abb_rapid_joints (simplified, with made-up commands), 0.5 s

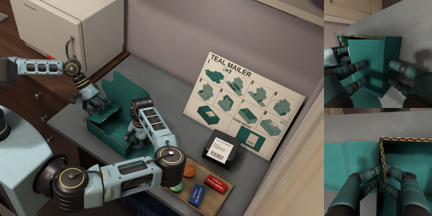R joints 84 40 -99 95 -92 80 147, 471 -161 22, -7 0 -100, 4 100 0, 0, tips 18 4 125, 19 17 132, -19 7 126, -19 -7 127. L joints 65 41 -76 93 -75 60 126, 482 35 64, -5 -67 -74, 5 74 -67, 38, tips 19 27 112, 19 -27 111, -19 -27 111, -19 28 112. Torso joints 698. Base. Camera -191 -603 1139, 59 32 -74, 55 -83 9
T_ROB_R: MoveAbsJ [83.9,40.4,-98.6,95.3,-92.4,80.0,147.4], v10, fine, tool0;
T_ROB_R: g_MoveTo 0.0;
T_ROB_R: Set_thumb [18.2,3.9,124.7];
T_ROB_R: Set_index [18.6,17.2,131.9];
T_ROB_R: Set_middle [-18.6,6.8,126.4];
T_ROB_R: Set_ring [-18.6,-7.1,126.6];
T_ROB_L: MoveAbsJ [65.3,41.3,-76.4,93.0,-75.1,59.6,125.5], v10, fine, tool0;
T_ROB_L: g_MoveTo 38.4;
T_ROB_L: Set_thumb [18.6,27.3,112.0];
T_ROB_L: Set_index [18.6,-27.2,111.5];
T_ROB_L: Set_middle [-18.6,-27.2,111.5];
T_ROB_L: Set_ring [-18.6,27.6,111.9];
Set_torso [698.0];
Set_base [0.0,0.0,0.0];

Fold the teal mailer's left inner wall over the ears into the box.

T_ROB_R: MoveAbsJ [83.8,40.1,-98.7,94.8,-92.4,80.0,147.4], v10, fine, tool0;
T_ROB_R: Set_thumb [18.3,18.2,113.9];
T_ROB_R: Set_index [18.6,-1.0,125.3];
T_ROB_R: Set_middle [-18.6,-4.1,120.7];
T_ROB_R: Set_ring [-18.6,3.9,120.9];
T_ROB_L: MoveAbsJ [77.4,32.2,-87.1,92.0,-88.7,70.0,142.8], v100, fine, tool0;
T_ROB_L: g_MoveTo 39.1;
T_ROB_L: Set_thumb [18.6,27.5,111.8];
T_ROB_L: Set_index [18.6,-28.9,112.3];
T_ROB_L: Set_middle [-18.6,-28.0,112.0];
T_ROB_L: Set_ring [-18.6,28.1,111.9];
Set_torso [697.0];
Set_base [0.0,-0.1,0.0];
